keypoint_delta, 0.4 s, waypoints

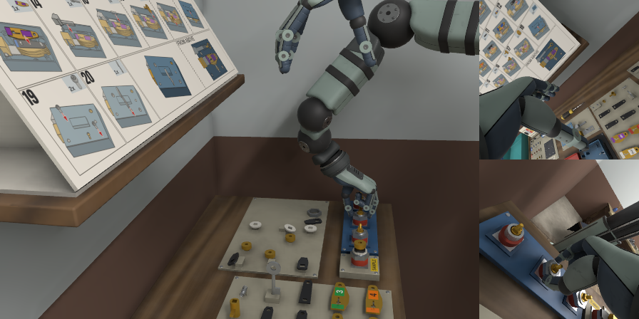R 236 479 920, 0 100 0, 96 0 -28, 14, tips 13 22 104, 13 59 105, 6 37 53, -9 36 47. L 99 87 559, 0 100 0, 100 0 -9, 81, tips 13 10 103, 18 -89 104, 3 -89 105, -11 -90 102. Base. Camera 1320, -2 34 94, 100 6 0

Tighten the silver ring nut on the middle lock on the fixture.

R500500501494500490506500506t500499500i500501500m500500500r500500500 L500500499 B500500500
